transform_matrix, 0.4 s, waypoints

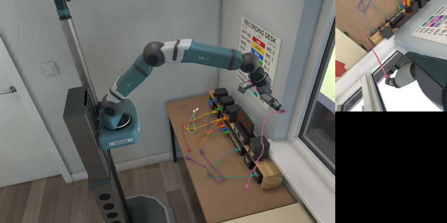R 716 -304 581, 40 -76 -51, 38 65 -66, 1, tips 10 35 125, 17 55 126, 6 46 62. Base. Camera 164 -1003 1219, 12 79 -60, 97 -21 -9
matrix: -0.837 0.377 0.397 0.716 -0.070 0.645 -0.761 -0.304 -0.543 -0.664 -0.513 0.581; gripper: 0.001; thumb: 0.010 0.035 0.125; index: 0.017 0.055 0.126; middle: 0.006 0.046 0.062
base: 0.000 0.000 0.000

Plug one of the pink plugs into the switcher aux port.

matrix: -0.836 0.384 0.391 0.721 -0.063 0.642 -0.764 -0.308 -0.544 -0.664 -0.513 0.572; gripper: 0.000; thumb: 0.013 0.046 0.122; index: 0.018 0.046 0.123; middle: 0.006 0.045 0.063
